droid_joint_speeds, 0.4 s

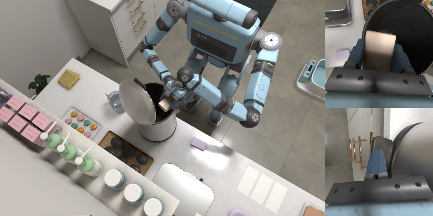R joints 22 29 -52 119 -153 64 -48, 476 -51 33, 46 53 -72, 78 16 61, 0. L joints 80 15 -58 103 -133 99 56, 621 5 413, 65 -18 -74, -26 -97 1, 55. Torso joints 394. Camera 1015 324 1495, -30 -27 -91, -55 83 -7

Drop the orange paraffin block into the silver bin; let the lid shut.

[0.00, 0.00, 0.00, 0.00, 0.00, 0.00, 0.00, 1.00, -0.02, -0.30, -0.18, -0.26, -0.07, -0.15, -0.05, 0.52, 0.000]
